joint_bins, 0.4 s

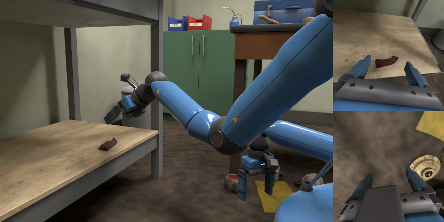R joints -41 18 84 0 -103 41, 432 90 157, 0 0 -100, 0 -100 0, 94. L joints 17 34 81 -13 -64 -164, 745 466 370, 68 42 -60, 53 -85 1, 94. Torso joints 16. Camera -259 666 590, 92 -35 -19, -36 -93 1

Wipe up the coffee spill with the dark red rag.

128 128 128 128 128 128 255 134 101 198 126 72 126 255 128
